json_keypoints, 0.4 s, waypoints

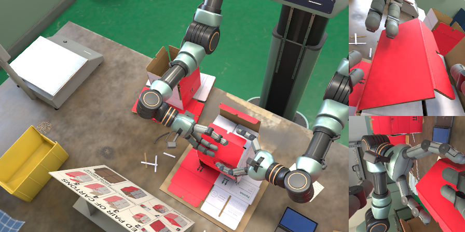R 590 0 287, -7 93 -36, 3 -36 -93, 82, tips 0 -50 146, 12 49 146, -12 49 146. L 550 28 220, -16 -94 -31, -92 3 39, 106, tips 0 62 146, 12 -61 147, -12 -61 147. Base. Camera 943 203 1151, -37 -36 -85, -55 83 -12
{"right": {"points": [598.8, -111.8, 330.0, 588.5, 18.1, 334.6, 591.4, -18.2, 239.6], "thumb": [0.0, -50.0, 145.5], "index": [11.5, 48.7, 146.4], "middle": [-11.5, 49.0, 146.4]}, "left": {"points": [569.3, 140.5, 257.5, 492.3, 29.8, 244.1, 608.3, 26.7, 195.2], "thumb": [0.0, 62.1, 145.6], "index": [11.5, -60.8, 146.8], "middle": [-11.5, -60.9, 146.5]}, "base": [0.0, 0.0, 0.000]}

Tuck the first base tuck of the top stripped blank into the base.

{"right": {"points": [598.8, -111.6, 330.2, 588.6, 18.3, 335.0, 591.5, -18.1, 239.5], "thumb": [0.0, -50.5, 145.4], "index": [11.5, 48.7, 146.1], "middle": [-11.5, 49.0, 146.5]}, "left": {"points": [564.9, 140.2, 258.2, 487.7, 29.4, 244.9, 604.0, 26.3, 195.8], "thumb": [0.0, 62.5, 145.4], "index": [11.5, -61.2, 146.8], "middle": [-11.5, -61.3, 146.5]}}
